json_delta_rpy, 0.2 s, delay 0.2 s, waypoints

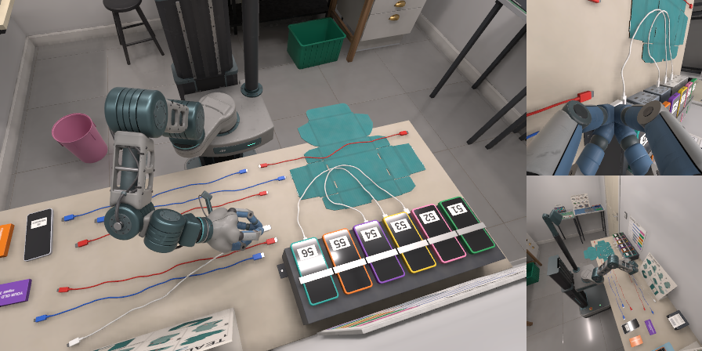R 533 7 933, -2 76 -65, 69 48 54, 0, tips 0 -9 159, 9 0 158, 0 9 158, -9 0 158. Base. Camera 779 -64 1668, -47 17 -86, 29 96 2

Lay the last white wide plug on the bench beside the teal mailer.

{"arm": {"position": {"x": -70.7, "y": 69.2, "z": -6.7}, "rotation": {"roll": -0.1, "pitch": 0.5, "yaw": 4.0}, "thumb": {"thumb_x": 0.0, "thumb_y": 30.9, "thumb_z": -22.9}, "index": {"index_x": -42.9, "index_y": 0.0, "index_z": -36.6}, "middle": {"middle_x": 0.0, "middle_y": -41.7, "middle_z": -35.7}, "ring": {"ring_x": 41.8, "ring_y": 0.0, "ring_z": -36.0}}, "base": {"forward": 0.1, "left": 0.0, "turn_left": 0.0}}
